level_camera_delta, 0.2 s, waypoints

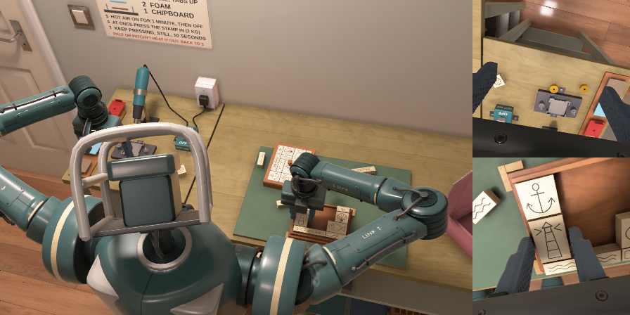R 112 1133 734, 0 100 0, 97 0 -26, 38. L -391 945 831, 0 100 0, -96 0 27, 110. Base. Camera 1183, -5 77 64, 100 6 0

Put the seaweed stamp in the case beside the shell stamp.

R494479506500495500500 L500500500 B500500500
